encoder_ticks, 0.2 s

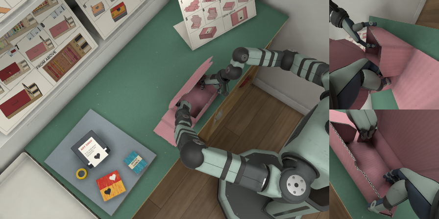R joints 50 24 132 92 80 51 -64, 512 -81 840, -15 4 -99, 97 21 -14, 75, tips 13 -4 104, 18 83 105, 4 83 105, -9 85 102. L joints 102 23 30 89 -11 4 -113, 570 91 831, 49 4 -87, -13 99 -3, 0, tips 11 -33 104, 14 -41 105, 5 -38 52, -8 -36 47. Torso joints 749. Base. Camera 238 537 2119, 28 -29 -92, -78 -62 -4
2612,2322,3555,3092,2953,2631,1325,75,13,-4,104,18,83,105,4,83,105,-9,85,102,3203,2305,2386,3066,1928,2093,765,0,11,-33,104,14,-41,105,5,-38,52,-8,-36,47,749,0,0,2048

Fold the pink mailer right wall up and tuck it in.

2628,2318,3545,3062,2962,2616,1342,60,12,-1,105,18,83,105,4,83,105,-11,81,103,3185,2299,2384,3044,1928,2080,766,0,19,-73,76,24,-2,73,5,-38,53,-8,-36,47,749,0,0,2048
